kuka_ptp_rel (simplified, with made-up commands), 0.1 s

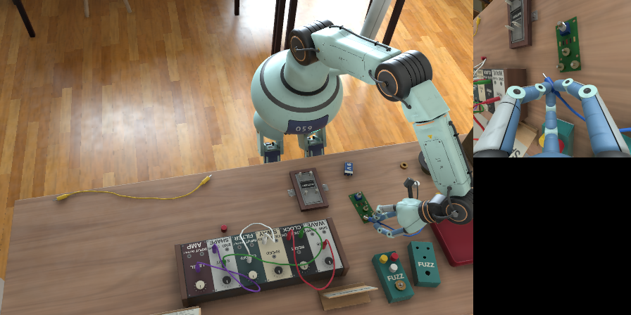R joints -19 53 69 -24 83 -25, 485 77 62, -35 -50 -79, 46 64 -61, 7, tips 0 -10 145, 12 4 145, -11 4 145. Torso joints 263. Base. Camera 1012 -450 1199, -58 12 -80, 19 98 1

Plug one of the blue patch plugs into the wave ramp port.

PTP_REL {A1 0.20, A2 -2.33, A3 0.39, A4 1.75, A5 0.79, A6 0.53}
GRIP(0.0)
SET_thumb({thumb_x 0.0, thumb_y 1.1, thumb_z -0.5})
SET_index({index_x -1.5, index_y -0.8, index_z -1.1})
